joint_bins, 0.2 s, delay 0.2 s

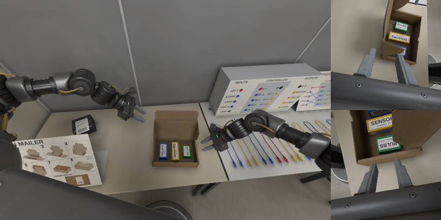R joints 64 34 -86 90 -57 6 37, 483 -113 901, -13 56 -82, 97 23 1, 33. L joints 82 60 -93 118 -44 4 69, 487 217 1055, 19 -62 -76, -97 -25 -5, 39. Torso joints 849. Base. Camera 125 16 1544, 65 16 -74, 23 -97 0

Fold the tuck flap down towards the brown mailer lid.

126 127 127 126 130 125 126 0 151 94 122 123 110 123 161 47 126 128 128 128
